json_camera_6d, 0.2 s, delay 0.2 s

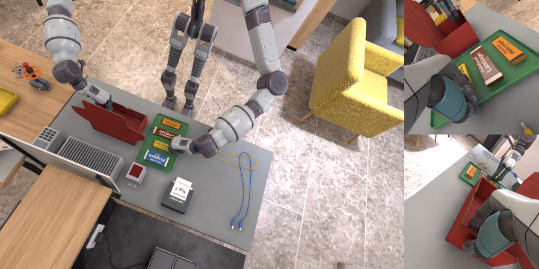R -504 -144 1212, -20 43 88, 92 38 2, 10, tips 22 41 153, 30 72 155, 6 72 154. L -122 85 1238, -19 42 89, 94 35 4, 0, tips 22 -48 152, 30 -65 154, 6 -66 153. Base. Camera 1992, 18 -40 -90
{"right": {"position": [-0.504, -0.144, 1.212], "rotation": [0.329, -0.816, 0.475, 0.924, 0.383, 0.017], "gripper": 0.010, "thumb": [0.022, 0.041, 0.153], "index": [0.030, 0.072, 0.155], "middle": [0.006, 0.072, 0.154]}, "left": {"position": [-0.122, 0.085, 1.238], "rotation": [0.295, -0.838, 0.459, 0.937, 0.349, 0.036], "gripper": 0.000, "thumb": [0.022, -0.048, 0.152], "index": [0.030, -0.065, 0.154], "middle": [0.006, -0.066, 0.153]}, "base": [0.000, 0.000, 0.000]}

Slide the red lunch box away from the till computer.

{"right": {"position": [-0.504, -0.144, 1.212], "rotation": [0.329, -0.816, 0.475, 0.924, 0.383, 0.017], "gripper": 0.000, "thumb": [0.022, 0.049, 0.151], "index": [0.030, 0.066, 0.153], "middle": [0.006, 0.068, 0.153]}, "left": {"position": [-0.123, 0.085, 1.240], "rotation": [0.296, -0.838, 0.459, 0.937, 0.349, 0.033], "gripper": 0.000, "thumb": [0.023, -0.063, 0.147], "index": [0.030, -0.056, 0.150], "middle": [0.006, -0.061, 0.152]}, "base": [0.000, 0.000, 0.000]}
